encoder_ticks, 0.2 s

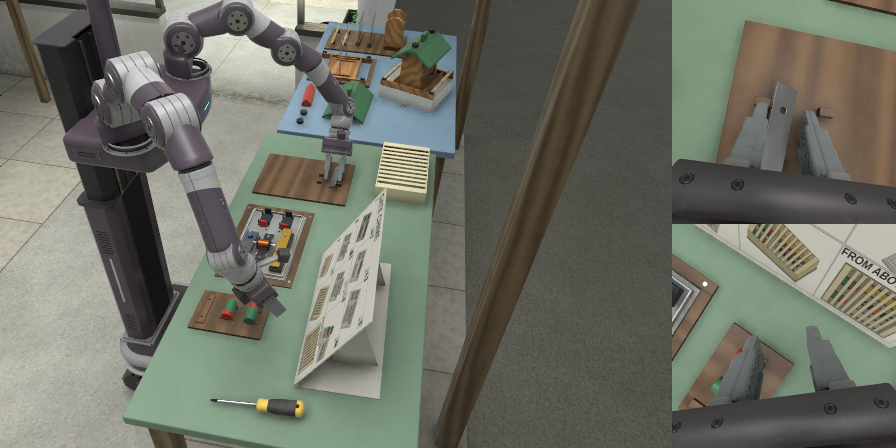R joints 41 50 34 67 -135 -37 -124, 465 -419 115, 30 30 -91, 70 -72 0, 44. L joints 19 70 44 32 -137 -56 -140, 499 203 27, 0 -59 -81, -100 0 0, 33. Torso joints 879. Base. Camera 701 -1195 1074, -10 74 -66, 98 17 5
2520,2616,2434,2805,515,1632,633,44,2259,2839,2549,2415,486,1413,453,33,879,0,0,2048

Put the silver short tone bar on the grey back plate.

2519,2616,2434,2805,515,1633,633,45,2264,2811,2578,2434,492,1425,434,33,879,0,0,2048
